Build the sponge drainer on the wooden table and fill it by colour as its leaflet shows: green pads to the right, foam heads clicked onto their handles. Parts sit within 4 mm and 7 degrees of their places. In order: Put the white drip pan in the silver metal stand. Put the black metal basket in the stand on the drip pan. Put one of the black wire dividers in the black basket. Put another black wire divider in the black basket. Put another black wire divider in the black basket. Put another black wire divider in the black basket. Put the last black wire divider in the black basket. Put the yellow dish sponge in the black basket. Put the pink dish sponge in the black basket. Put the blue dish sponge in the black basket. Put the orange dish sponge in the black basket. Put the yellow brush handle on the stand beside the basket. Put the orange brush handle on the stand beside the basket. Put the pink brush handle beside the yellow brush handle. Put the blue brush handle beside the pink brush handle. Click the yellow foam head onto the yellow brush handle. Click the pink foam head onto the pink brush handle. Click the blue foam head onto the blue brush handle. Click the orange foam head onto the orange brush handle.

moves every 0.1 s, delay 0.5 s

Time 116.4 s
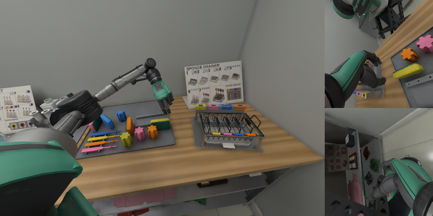C536 R550677200458509590568569525096t515488623i521606624m504606625r487607622l472604602e522580140 L494585364528596504483501599045t515484624i523423625m506423625r490460566l479461560e430548323 E532528

L500500500500501500500
L500500500
hold
L500500500
L500506500
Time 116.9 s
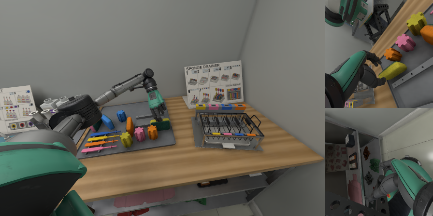C536 R550677200458509590568569525096t515488623i521606624m504606625r487607622l472604602e522580140 L489595365526596503491500600045t515484624i523423625m506423625r490460566l479461560e429551323 E532528

L500512500
L501517501
L501518501499500500500
L500516501
L499513500
L500507500
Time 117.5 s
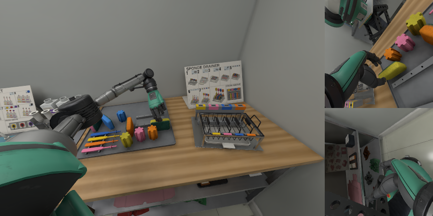C536 R550677200458509590568569525096t515488623i521606624m504606625r487607622l472604602e522580140 L489596365527596502492500600045t515484624i523423625m506423625r490460566l479461560e430552323 E532528

hold
hold
hold
Lt500497500i500503500m500503500
Lt500491500i500508500m500509500
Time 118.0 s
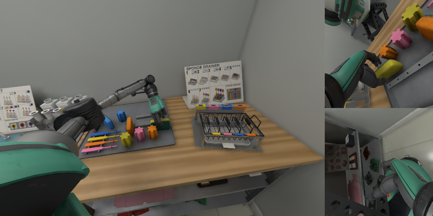C536 R550677200458509590568569525096t515488623i521606624m504606625r487607622l472604602e522580140 L489604365527596501492501600045t515484624i523423625m506423625r490460566l479461560e431554322 E532528

Lt500488500i500512500m500512500
Lt500489500i500512500m500513500
Lt500490500m500506500
Lt500498499i500500499m500501499
L500500500t501495498i500500499m500501498r500499498l500500498
L500495500t501495498i500501499r500500497l500500497
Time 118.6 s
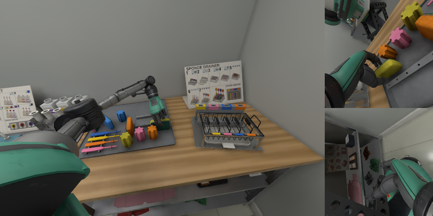C536 R550677200458509590568569525096t515488623i521606624m504606625r487607622l472604602e522580140 L490604365527596502492501600034t515478624i523429625m506429626r490460566l479461560e431554322 E532528

L500487500t501492499i500505500m500505499
L500475500t500493499i499505499r500500497l500500497
L499465499i499505499r500500497e498486503
L499457500l500499498
L500452500500499500500r500499498
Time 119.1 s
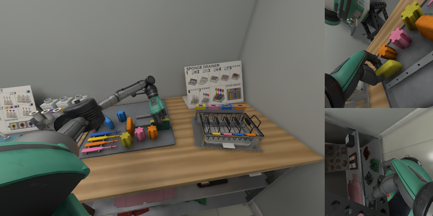C536 R550677200458509590568569525096t515488623i521606624m504606625r487607622l472604602e522580140 L490604365527596502492501600025t515474624i524433625m506434625r490460565l479461559e431554322 E532528

L506448498500494500500
L515447496500488500500l500499499
L533460491500478500500e500488502
L551477487500470500500
L562491484499465500500
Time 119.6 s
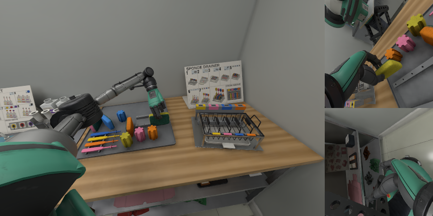C536 R550677200458509590568569525096t515488623i521606624m504606625r487607622l472604602e522580140 L489589365526596502492500600022t515473624i523436625m507436625r490460560l479461555e430548323 E532528

L565496483500464500500
L565498483500463499500
L565498483500463499500e511497503
L566498483500464499500e518494505
L566498483501465499500e526492506
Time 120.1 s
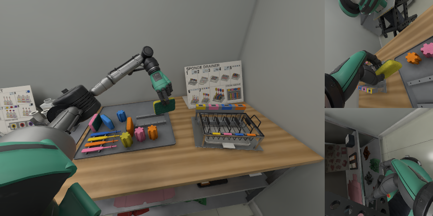C536 R550677200458509590568569525096t515488623i521606624m504606625r487607622l472604602e522580140 L504569361523597511459500591021t515472624i523436625m507436625r490459559l478459554e431544324 E532528

L562501484501466499500e532492506
L555504487501469498500
L537513491501478498500
L519518495501488499500
L505515499
